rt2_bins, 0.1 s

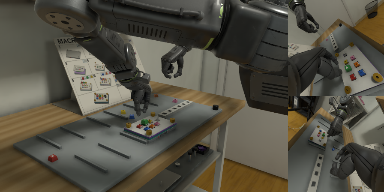R 440 -129 139, 0 0 -100, 36 93 0, 4, tips 15 27 90, 15 52 92, 6 36 62, -8 34 55, -18 33 50. L 427 62 72, 0 0 -100, -12 99 0, 9, tips 12 -24 104, 13 -55 105, 6 -36 58, -8 -33 51, -18 -32 47. Base. Camera -41 673 361, 58 -76 -30, -79 -61 3

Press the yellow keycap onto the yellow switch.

0 128 128 128 128 128 128 243 128 128 128 128 128 128 128 128 128 128 128 128 128 128 128 144 120 127 128 128 147 223 128 128 128 128 128 128 128 128 129 128 128 128 128 128 129 128 128 128
